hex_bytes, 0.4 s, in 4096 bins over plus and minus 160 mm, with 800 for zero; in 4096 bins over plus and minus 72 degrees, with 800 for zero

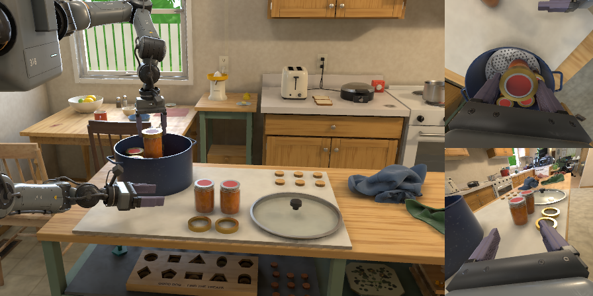R -210 562 1111, 89 21 41, 42 0 -91, 84. L -249 424 1329, 0 100 0, -96 0 -29, 73. Base. Camera 665, 0 34 94, 100 0 0

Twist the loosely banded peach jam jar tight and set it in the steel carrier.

8008008008008008001C48047FFC25800800800548800800800
